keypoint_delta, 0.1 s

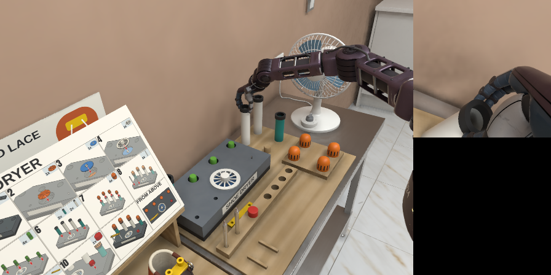R 99 615 1065, 0 100 0, -58 0 82, 35, tips 12 15 104, 20 63 105, 6 63 105, -8 34 50, -18 34 45. Base. Camera 794, -4 57 82, 100 8 0

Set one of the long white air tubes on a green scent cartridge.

R499479500492500511509500487t501519496i499490498m500490497r500500498l500500499 B500500500
